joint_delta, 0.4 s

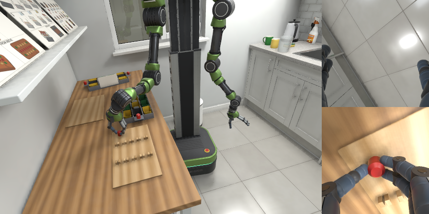R joints 29 17 85 -38 -88 -111, 495 -524 893, 0 0 -100, 20 98 0, 15, tips 0 -17 144, 12 15 147, -12 15 147. L joints 55 -14 56 0 -52 0, 196 383 552, 29 41 -87, -50 -71 -50, 126, tips 0 75 145, 12 -74 147, -12 -74 147. Torso joints 691. Base. Camera 1327 -294 1539, -85 3 -53, 10 99 -10

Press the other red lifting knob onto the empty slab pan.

R515468614490419467485t500524488i500480491m500480491 L501500500500500499500 B500500500
